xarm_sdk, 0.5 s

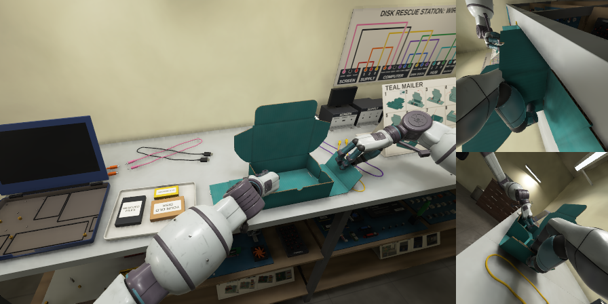R 785 -221 58, 17 45 -87, -1 89 46, 0, tips 21 47 153, 29 64 155, 7 65 153. L 820 115 35, 89 8 -44, -9 100 1, 0, tips 24 -43 134, 28 -61 134, 8 -58 77. Base. Camera 249 325 586, 80 -16 -58, -21 -98 -2
right.set_servo_cartesian([785.4, -220.5, 57.8, 152.3, 9.0, 176.2])
right.set_gripper_position(0)
right.move_thumb(21.3, 46.9, 152.6)
right.move_index(28.7, 63.7, 154.9)
right.move_middle(6.6, 64.8, 152.8)
left.set_servo_cartesian([820.4, 114.5, 35.0, 178.9, 63.6, -176.1])
left.set_gripper_position(0)
left.move_thumb(24.1, -43.0, 134.1)
left.move_index(28.4, -61.1, 134.4)
left.move_middle(8.4, -57.6, 77.1)
base.move(0.0, 0.0, 0.0)

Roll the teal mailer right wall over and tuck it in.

right.set_servo_cartesian([787.3, -197.2, 82.2, 172.9, 9.9, 179.1])
right.set_gripper_position(4)
right.move_thumb(25.5, 76.4, 139.4)
right.move_index(28.7, 40.9, 144.0)
right.move_middle(6.9, 57.9, 148.8)
left.set_servo_cartesian([827.5, 115.8, 21.0, 181.7, 68.3, -173.7])
left.move_thumb(27.6, -64.2, 123.1)
left.move_index(31.3, -46.9, 123.4)
left.move_middle(8.5, -57.0, 79.6)
